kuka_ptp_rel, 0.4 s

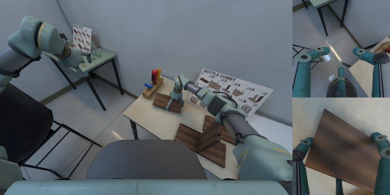R joints 63 24 -74 55 -142 96 112, 607 -226 35, 0 -1 -100, 35 94 -1, 142, tips 0 -75 147, 76 34 144, -74 34 145. L joints 86 57 -63 112 -155 116 -29, 576 338 398, 60 10 -80, 65 -64 41, 64, tips 0 40 146, 35 -20 146, -35 -20 147. Torso joints 396. Base. Head 0 49. Camera 106 1 687, 65 0 -76, 0 -100 0

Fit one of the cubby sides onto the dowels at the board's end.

R: PTP_REL {A1 5.41, A2 2.69, A3 -2.42, A4 6.00, A5 1.88, A6 5.49, A7 1.04}
R: GRIP(129.4)
R: SET_index({index_x 1.0, index_y 0.3, index_z -0.1})
R: SET_middle({middle_x 0.8, middle_y 0.8, middle_z -0.9})
L: PTP_REL {A1 12.56, A2 -1.82, A3 -5.98, A4 -5.95, A5 5.04, A6 2.73, A7 -3.74}
L: GRIP(64.2)
SET_torso({t1 -2.2})
